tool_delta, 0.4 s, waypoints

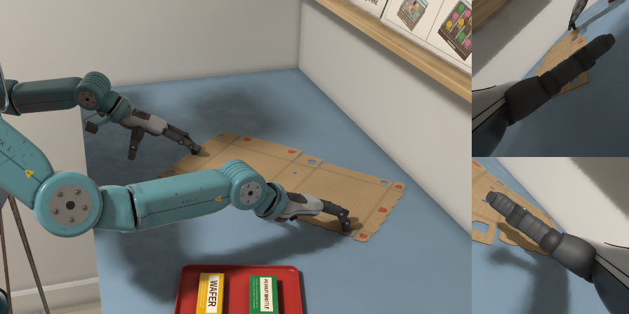R 131 684 906, 19 98 8, 90 -21 39, 96, tips 123 19 42, 26 139 103, 4 124 120. L -176 684 1220, 22 98 0, -98 22 2, 96, tips 123 -19 41, 26 -140 101, 4 -124 121. Base. Camera 1475, 0 48 87, 100 0 0

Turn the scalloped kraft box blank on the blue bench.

R533518505501502495499t500500500i500500500m502494506 L560574485498504515499i500500500m502507505 B500500500
